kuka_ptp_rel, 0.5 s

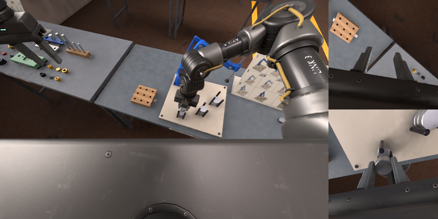R joints 94 13 -113 122 -69 -8 35, 391 -108 111, 0 0 -100, -32 -95 0, 34. L joints 150 49 -133 118 -80 34 -24, 420 389 402, 0 0 -100, -15 99 0, 48. Torso joints 813. Base. Head 0 64. Camera 111 0 661, 43 0 -90, 0 -100 0

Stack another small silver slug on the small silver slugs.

R: PTP_REL {A1 -5.66, A2 -0.42, A3 -2.49, A4 -4.45, A5 1.69, A6 -4.96, A7 -3.99}
R: GRIP(24.4)
L: PTP_REL {A1 0.11, A2 0.03, A3 0.03, A4 0.08, A5 -0.06, A6 0.06, A7 0.04}
